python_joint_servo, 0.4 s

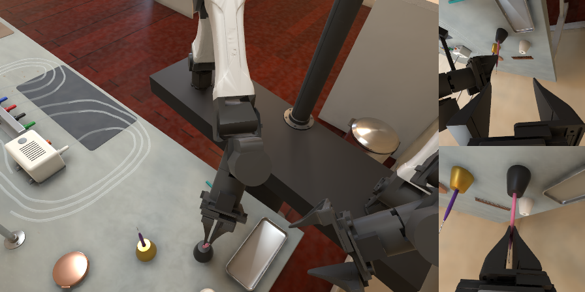R joints 55 28 103 2 114 11, 399 82 107, 71 31 -63, -49 86 -13, 6. L joints -3 -33 143 25 57 2, 316 222 192, 63 -51 -59, 32 86 -40, 75. Camera 555 208 655, -48 -40 -78, -70 71 8
right.servo_j([0.965, 0.483, 1.802, 0.043, 1.992, 0.201])
right.gripper.move(0.006)
left.servo_j([-0.061, -0.572, 2.488, 0.436, 0.995, 0.027])
left.gripper.move(0.075)

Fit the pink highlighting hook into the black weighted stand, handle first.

right.servo_j([0.965, 0.431, 1.988, -0.229, 1.992, 0.188])
right.gripper.move(0.000)
